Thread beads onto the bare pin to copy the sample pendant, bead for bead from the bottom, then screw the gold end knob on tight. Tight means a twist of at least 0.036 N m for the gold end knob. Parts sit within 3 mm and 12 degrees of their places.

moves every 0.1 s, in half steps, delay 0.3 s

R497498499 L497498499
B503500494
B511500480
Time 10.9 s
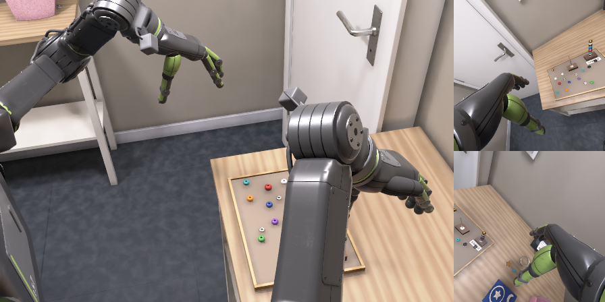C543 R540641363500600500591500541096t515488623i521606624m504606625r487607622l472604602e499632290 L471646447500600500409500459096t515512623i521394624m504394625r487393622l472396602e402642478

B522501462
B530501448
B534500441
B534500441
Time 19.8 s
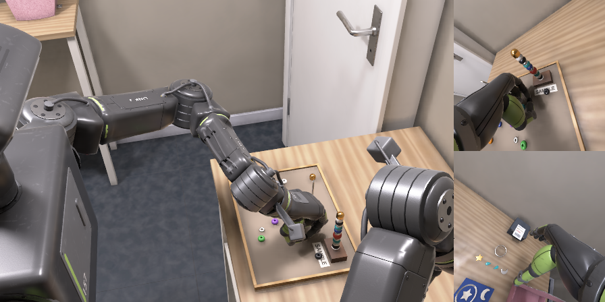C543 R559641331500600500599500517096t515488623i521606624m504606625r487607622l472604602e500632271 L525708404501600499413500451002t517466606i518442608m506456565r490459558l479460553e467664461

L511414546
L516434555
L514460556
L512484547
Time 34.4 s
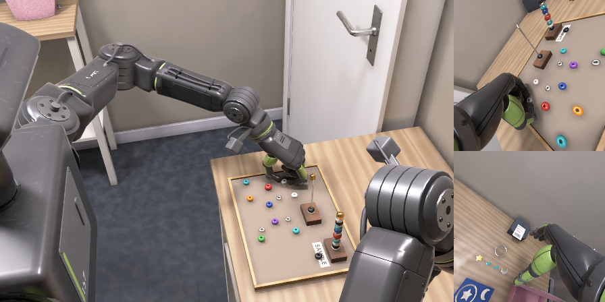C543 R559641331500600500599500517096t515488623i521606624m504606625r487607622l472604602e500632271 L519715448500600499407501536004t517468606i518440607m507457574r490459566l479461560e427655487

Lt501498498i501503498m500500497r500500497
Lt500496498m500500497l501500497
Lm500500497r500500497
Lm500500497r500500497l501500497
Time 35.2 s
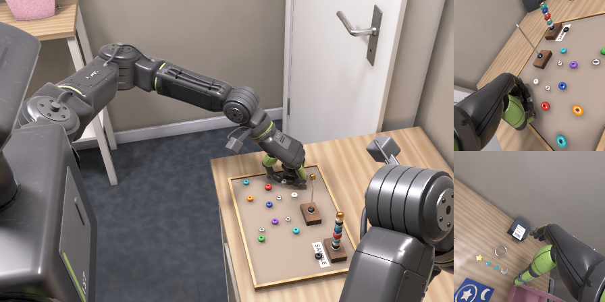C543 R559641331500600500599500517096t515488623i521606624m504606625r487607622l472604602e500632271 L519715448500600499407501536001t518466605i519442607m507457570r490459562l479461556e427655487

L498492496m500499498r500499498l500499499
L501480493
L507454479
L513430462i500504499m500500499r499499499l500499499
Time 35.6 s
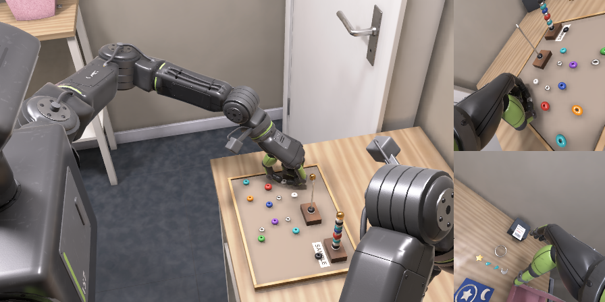C543 R559641331500600500599500517096t515488623i521606624m504606625r487607622l472604602e500632271 L518715448500600499407500536001t518466606i519442607m507457566r490460559l479461553e427655487

L519422448e541486493
L524424441
L525426438
L524426441
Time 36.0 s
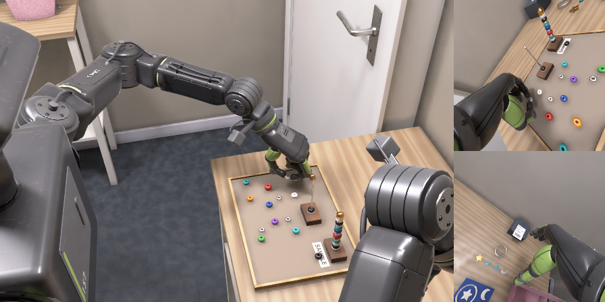C543 R558641331500600500599500517096t515488623i521606624m504606625r487607622l472604602e500632271 L521705442500600499407501536001t518465606i519442607m507456565r490458558l479459553e430654487

L523436448
L521448456
L514462466
L510474475
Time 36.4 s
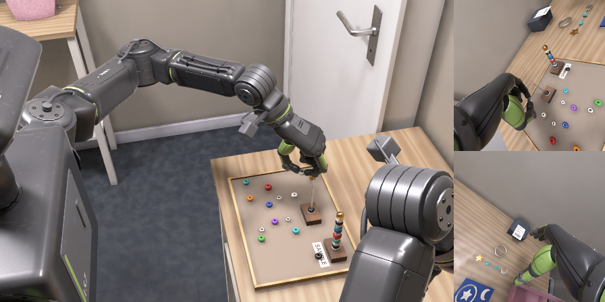C543 R559640331500600500599500517096t515488623i521606624m504606625r487607622l472604602e500632271 L526690430500600500407500536001t518466606i518443608m507456565r490458558l478459552e441652483

L507484483
L504494489
L501500493
L498502496
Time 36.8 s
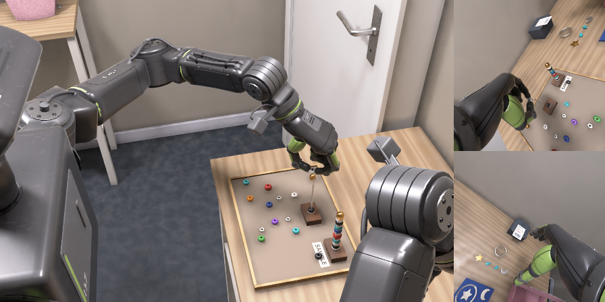C543 R559641331500600500599500517096t515488623i521606624m504606625r487607622l472604602e500632271 L530683423500600500407500536001t518466606i518443608m507456565r490458558l478459552e449650480

L499502498
hold
hold
L497498499
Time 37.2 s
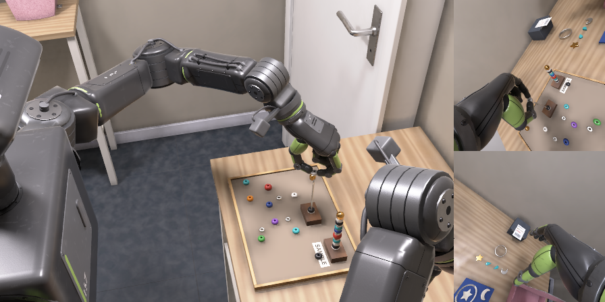C543 R559641331500600500599500517096t515488623i521606624m504606625r487607622l472604602e500632271 L530683422500600499407500536001t518466606i518443608m507456565r490458558l478459552e450650479

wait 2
L498506501
L498514501
L498514501
L498510501t500497500i501504498
L497510499
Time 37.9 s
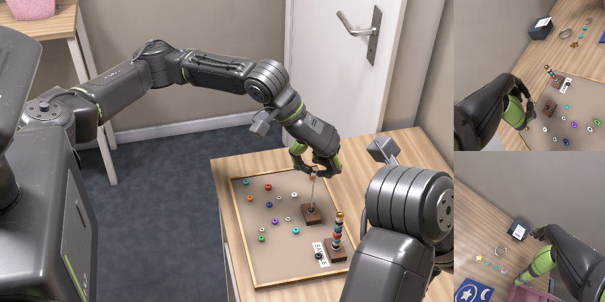C543 R559641331500600500599500517096t515488623i521606624m504606625r487607622l472604602e500632271 L530684422500600499407500536001t518466606i518443608m507456565r490458558l478459552e450650479

L497512499
L497518499
L499524498
L499536498
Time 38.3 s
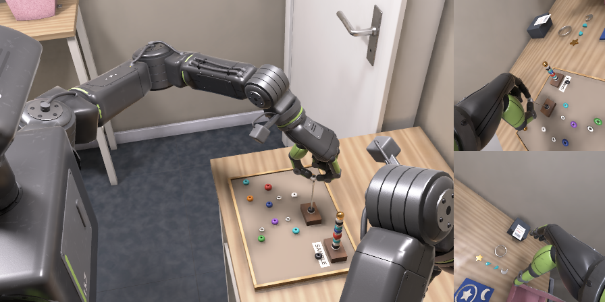C543 R559641331500600500599500517096t515488623i521606624m504606625r487607622l472604602e500632271 L530687422500600499407500536001t518466606i519443607m507456565r490458558l478459552e450652479

L501546497
L500550500
L499548498e496512497
L497534499
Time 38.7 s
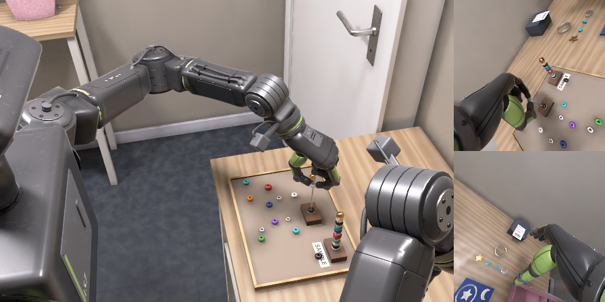C543 R559641331500600500599500517096t515488623i521606624m504606625r487607622l472604602e500632271 L531693422500600499407500536001t518466607i519443607m507456565r490458558l478459552e449654479

L497518499
L498508501
hold
hold
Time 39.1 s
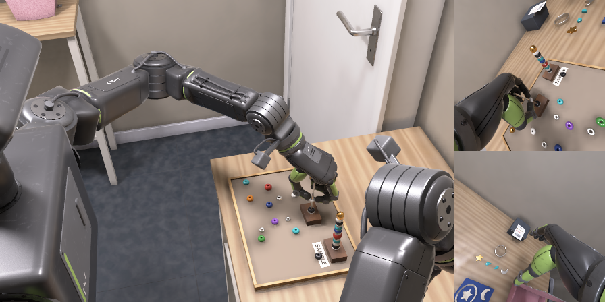C543 R559640331500600500599500517096t515488623i521606624m504606625r487607622l472604602e500632271 L531702422500600499407500536001t518466607i519443607m507456565r490458558l478459552e448657479

hold
L497496499t500498499i500502499
L497488499t500500499i500501500
L497454499t500502500i500498500
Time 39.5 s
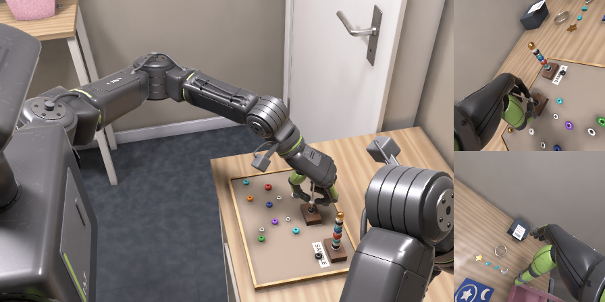C543 R559641331500600500599500517096t515488623i521606624m504606625r487607622l472604602e500632271 L531704422500600499407500536001t518466607i519443607m507456565r490458558l478459552e448657479

L496418500t500505501i500495500
L496398500t500509502i499489500m500500502r500500502l500500502
L489402505501498502500t500507501i499491500m500501506l500500503
L464440522501492502500t500503499m500500506r500501506l500501503
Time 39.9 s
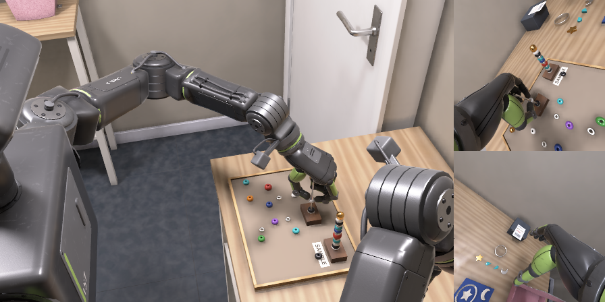C543 R559641331500600500599500517096t515488623i521606624m504606625r487607622l472604602e500632271 L531700422500600499407500536002t517466606i519443608m507456565r490458558l478459552e448656479

L439484544500486500500m499500506l500500503
L427520556500482500500m499500504r500501504
L429540555500482500500m500500503r500501503l500500502
L437554549498482501500m500500502r500500502
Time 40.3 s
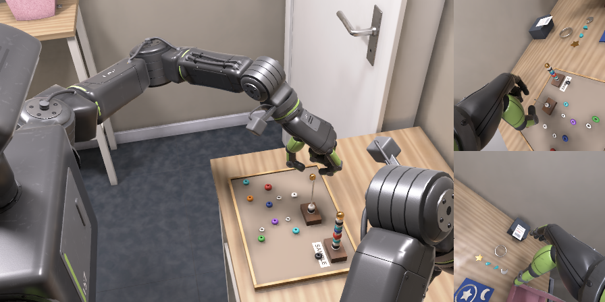C543 R559641331500600500599500517096t515488623i521606624m504606625r487607622l472604602e500632271 L527682424500600500406500534015t517474608i518433608m507457569r490458560l478459555e447649481

L441560543498482501500r500500502
L443560542501482502500l500500501
L443558542501482502500
L448556539500482500500
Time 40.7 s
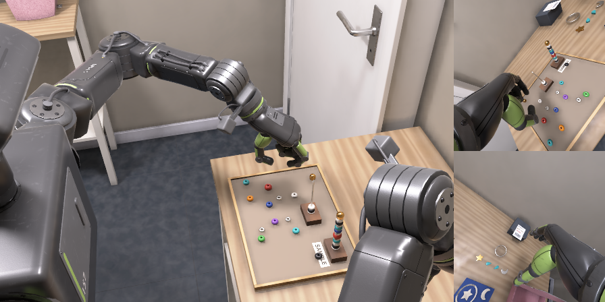C543 R558640331500600500599500517096t515488623i521606624m504606625r487607622l472604602e500632271 L513690436500600499402501521014t517474606i518432608m506456574r490460565l478459557e428649488

L454552534500484500500l501501501
L466542521500490500500
L480528510500494500500
L492516502
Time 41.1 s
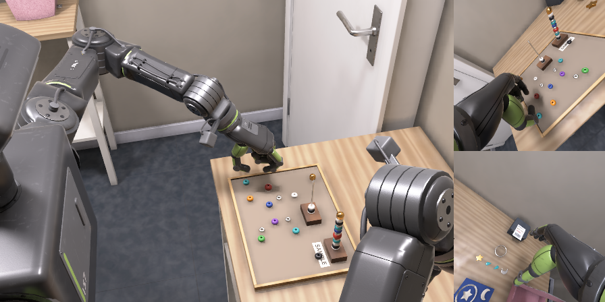C543 R558641331500600500599500517096t515488623i521606624m504606625r487607622l472604602e500632271 L501703445500600499400500507014t517474606i518432608m506456574r490460566l478460558e413646490

L497510499
hold
hold
hold
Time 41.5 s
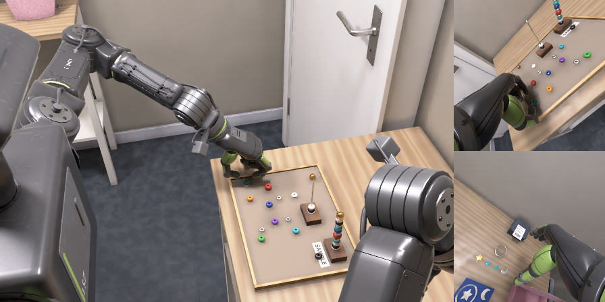C543 R559641331500600500599500517096t515488623i521606624m504606625r487607622l472604602e500632271 L496710448500600499400500502014t517474606i518432608m506456574r490460566l479460559e409645490

L499510498
L500522500
L501520497
L501510497
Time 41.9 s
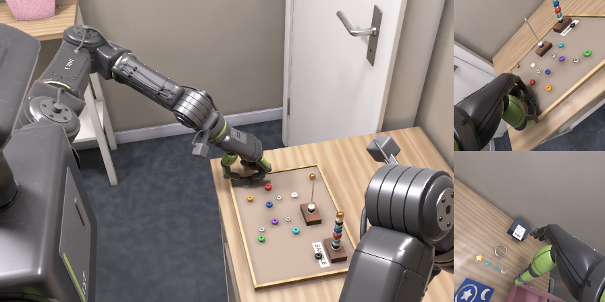C543 R559641331500600500599500517096t515488623i521606624m504606625r487607622l472604602e500632271 L496711448500600499400500502014t517474606i518432608m506456574r490460566l479460559e409645490

hold
L497500499
hold
hold
